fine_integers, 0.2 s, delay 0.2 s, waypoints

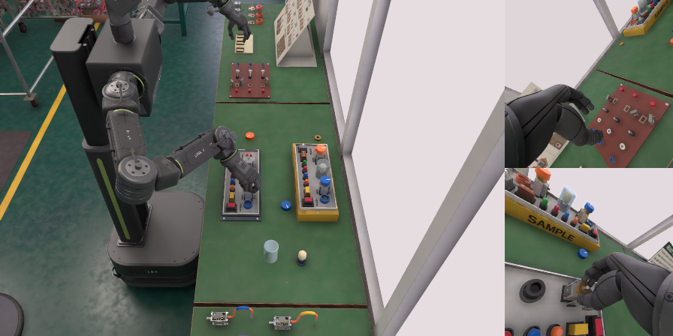R 441 -318 62, 1 0 -100, 88 -47 1, 19, tips 12 22 105, 20 53 105, 5 54 106, -8 34 52, -18 34 47. L 393 359 191, 0 0 -100, -97 26 0, 36, tips 13 -15 105, 20 -64 106, 6 -64 105, -9 -34 55, -18 -33 50. Base. Camera 451 -1184 1090, 0 68 -74, 100 1 1
44073,-31836,6203,26916,16098,140,1900,1158,2208,10488,2013,5344,10495,542,5391,10561,-823,3407,5219,-1751,3377,4707,39278,35851,19095,-19118,24928,3,3636,1288,-1483,10457,1971,-6387,10575,566,-6371,10495,-857,-3403,5519,-1803,-3301,5002,0,0,0

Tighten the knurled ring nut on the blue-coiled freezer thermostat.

44082,-31811,6148,26887,16166,33,1924,1163,2108,10485,2017,5452,10500,542,5494,10561,-830,3405,5204,-1715,3385,4699,39295,35851,19090,-19119,24930,3,3760,1218,-1419,10465,1968,-6383,10576,569,-6366,10498,-864,-3426,5524,-1778,-3312,5006,10,-32,0
